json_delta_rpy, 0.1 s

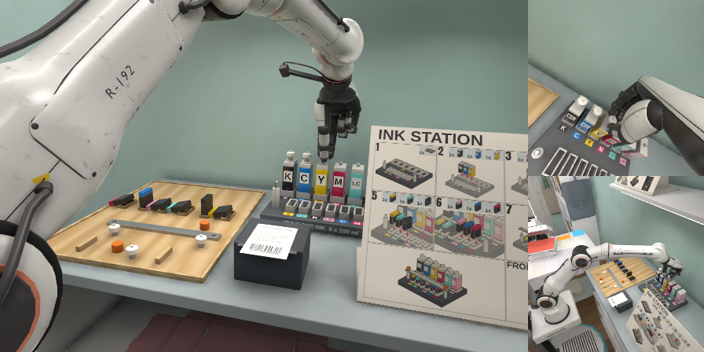R 829 -196 156, 0 0 -100, 100 -3 0, 13, tips 21 49 176, 34 85 178, 9 82 178, -15 61 80, -31 60 72. Base. Camera -72 -251 347, 93 23 -28, 24 -97 2

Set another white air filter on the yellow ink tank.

{"arm": {"thumb": {"thumb_x": -1.0, "thumb_y": -1.1, "thumb_z": 0.0}, "index": {"index_x": 0.0, "index_y": 2.1, "index_z": 0.0}, "middle": {"middle_x": 0.0, "middle_y": 2.1, "middle_z": 0.2}}}
